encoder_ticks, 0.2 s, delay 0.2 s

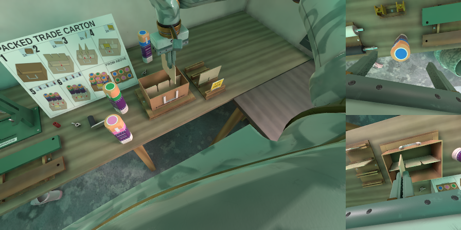R joints 105 41 -111 96 -111 92 -156, 494 -228 197, -3 -2 -100, -1 100 -2, 2. L joints 66 78 -58 68 119 -111 3, 414 631 207, 0 0 -100, -35 -94 0, 110. Torso joints 366. Base. Camera 114 -31 584, 42 -23 -88, -48 -88 0
3242,2519,789,3137,785,3092,277,2,2797,2941,1391,2825,3404,790,2085,110,366,0,0,2048

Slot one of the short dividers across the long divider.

3213,2541,791,3175,756,3043,324,0,2797,2940,1391,2823,3404,790,2085,110,366,0,0,2048
